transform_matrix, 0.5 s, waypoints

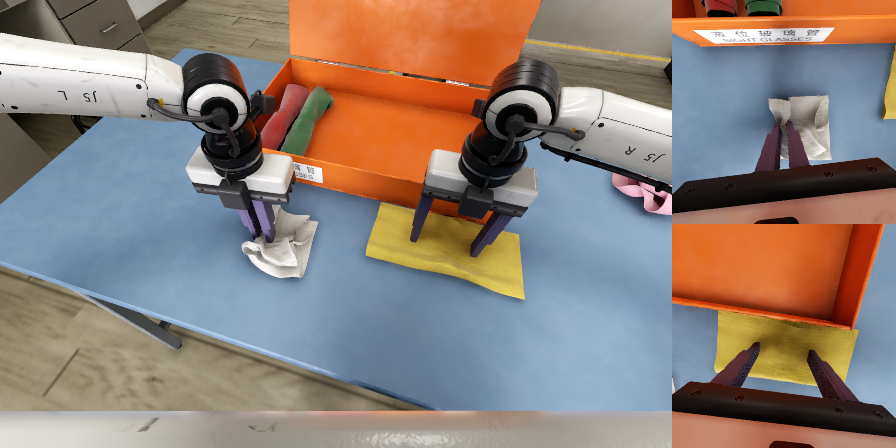R 420 -183 16, 0 0 -100, -29 -96 0, 88. L 436 123 16, 1 0 -100, -17 -99 0, 12. Base. Head 0 55. Camera 142 0 461, 57 0 -82, 0 -100 0
right matrix: 0.956 -0.292 -0.001 0.420 -0.292 -0.956 0.004 -0.183 -0.002 -0.004 -1.000 0.016; gripper: 0.088
left matrix: 0.986 -0.167 0.006 0.436 -0.167 -0.986 -0.002 0.123 0.006 0.001 -1.000 0.016; gripper: 0.012
base: 0.000 0.000 0.000
head: -0.001 0.959

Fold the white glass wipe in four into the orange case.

right matrix: 0.957 -0.290 -0.001 0.421 -0.290 -0.957 0.000 -0.183 -0.001 0.000 -1.000 0.009; gripper: 0.085
left matrix: 0.984 -0.176 0.009 0.435 -0.176 -0.984 -0.004 0.123 0.010 0.003 -1.000 0.011; gripper: 0.006
head: 0.007 0.957
